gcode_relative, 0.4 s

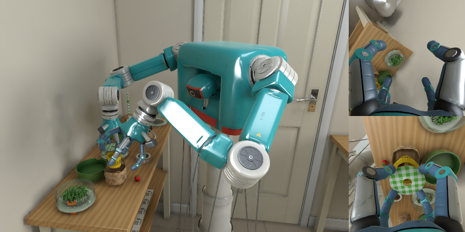R 445 -130 1013, 1 -1 -100, 14 -99 1, 57, tips 0 -35 123, 36 0 122, 0 36 123, -35 0 123. L 497 163 1124, 55 -15 -82, 54 81 21, 93, tips 0 53 123, 54 0 124, 0 -54 124, -54 0 124. Base. Camera 659 827 1492, -43 -83 -35, -89 46 0

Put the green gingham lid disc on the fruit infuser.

T1 G91 G1 X-0.3 Y1.9 Z-14.6 A0.0 B0.0 C0.0 S42.3
T2 G91 G1 X0.0 Y0.0 Z0.0 A0.0 B0.0 C0.0 S93.6
